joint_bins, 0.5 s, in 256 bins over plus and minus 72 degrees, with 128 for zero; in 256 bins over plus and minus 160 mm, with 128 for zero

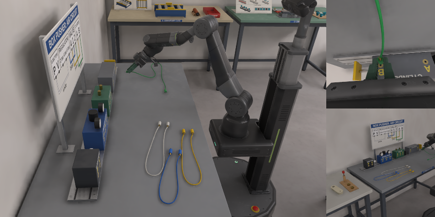R joints 35 39 65 39 44 -58, 649 -358 67, 71 3 -70, -4 100 0, 13. Torso joints 278. Base. Camera 559 1242 791, -7 -84 -53, -100 6 3

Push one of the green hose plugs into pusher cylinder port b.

125 133 123 124 126 135 0 128 128 128 128
